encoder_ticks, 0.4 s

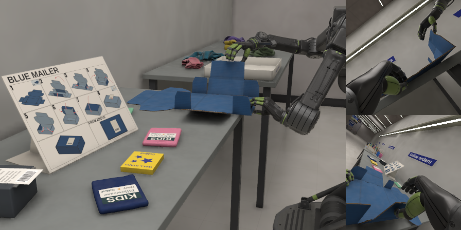R joints 34 56 -32 102 117 -43 -54, 503 -173 169, 29 54 -79, 37 69 62, 58, tips 15 10 125, 21 83 126, 4 83 125, -12 83 122, -28 86 109. L joints 25 28 -98 99 -87 -90 111, 382 39 2, 94 -11 -33, -33 4 -94, 0, tips 17 -44 123, 21 -57 123, 5 -57 120, -12 -73 122, -28 -75 109. Torso joints 373. Base. Camera 113 1606 466, 36 -89 -30, -93 -37 -1
2434,2688,1687,3208,3374,1558,1438,58,15,10,125,21,83,126,4,83,125,-12,83,122,-28,86,109,2328,2364,932,3178,1059,1029,3313,0,17,-44,123,21,-57,123,5,-57,120,-12,-73,122,-28,-75,109,373,0,0,2048

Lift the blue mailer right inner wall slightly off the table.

2410,2693,1715,3185,3406,1535,1394,55,16,13,124,21,83,126,4,82,125,-13,83,122,-28,86,109,2331,2384,951,3249,1131,1062,3267,0,18,-69,110,21,-47,118,5,-47,115,-12,-73,122,-28,-75,109,373,0,0,2048
